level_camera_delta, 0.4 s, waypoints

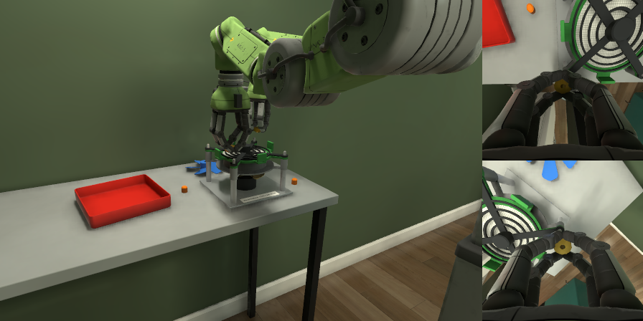R 59 217 971, 0 100 0, 37 0 93, 0, tips 19 -6 145, 18 7 146, -18 6 146, -18 -6 146. L -24 216 745, 0 100 0, 89 0 45, 0, tips 20 4 146, 18 -5 146, -18 -6 146, -18 7 146. Base. Camera 1205, 1 32 95, 100 -2 0

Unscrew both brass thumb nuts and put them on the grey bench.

R567539508499519500500t500506497i500488495m500488494r500512494 L432539492499529500501t499495497i500512494m500513494r500487494 B500500500
